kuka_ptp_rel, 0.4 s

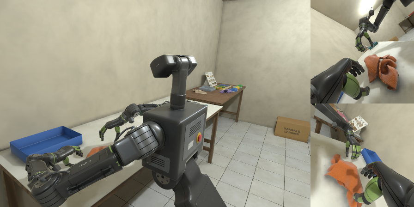R joints 71 39 -75 121 50 -59 37, 451 -13 926, 15 14 -98, 67 71 20, 60, tips 15 9 124, 21 84 125, 4 85 125, -13 84 122, -27 86 109. L joints 50 48 -59 72 143 -64 -93, 507 167 856, 7 -62 -79, -7 78 -62, 45, tips 15 -17 124, 21 -77 125, 4 -77 125, -12 -78 122, -28 -80 109. Torso joints 375. Base. Camera -318 694 1438, 53 -81 -27, -83 -56 5

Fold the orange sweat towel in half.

R: PTP_REL {A1 5.16, A2 -1.02, A3 -0.40, A4 -11.77, A5 18.92, A6 -1.06, A7 -19.84}
R: GRIP(60.1)
L: PTP_REL {A1 -0.02, A2 0.05, A3 0.00, A4 0.12, A5 -0.01, A6 0.06, A7 0.03}
L: GRIP(45.6)
